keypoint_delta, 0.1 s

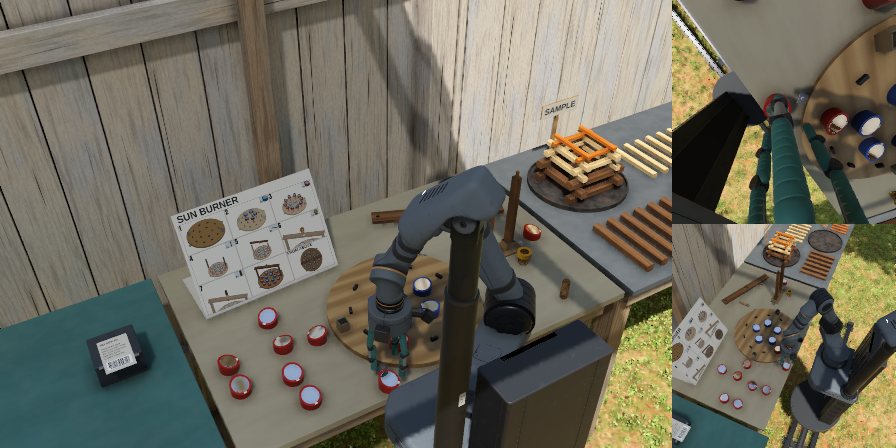R 76 1336 1154, 1 100 0, -65 0 76, 64. Base. Camera 1409, -3 62 79, 100 4 0

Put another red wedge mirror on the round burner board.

R498509493500501499499501498 B500500500
